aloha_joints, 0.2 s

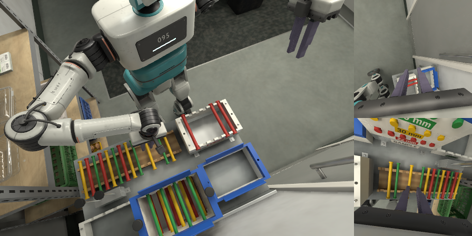R joints 110 49 -118 124 -87 86 -97, 355 -259 153, -5 -24 -97, -20 -95 24, 24. L joints 149 65 -117 104 -69 93 -66, 448 338 419, 34 -7 -94, 92 -20 34, 30. Torso joints 382. Base. Camera 589 -220 912, -33 18 -93, 56 82 -4
[2.600, 1.140, -2.049, 1.814, -1.211, 1.615, -1.146, 0.23, 1.927, 0.849, -2.061, 2.166, -1.524, 1.507, -1.687, 0.18, 0.382, 0.000, 0.000, 0.000]

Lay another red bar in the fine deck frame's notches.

[2.600, 1.140, -2.049, 1.815, -1.212, 1.614, -1.145, 0.23, 1.918, 0.963, -2.157, 2.201, -1.635, 1.505, -1.746, 0.18, 0.382, 0.000, 0.000, 0.000]
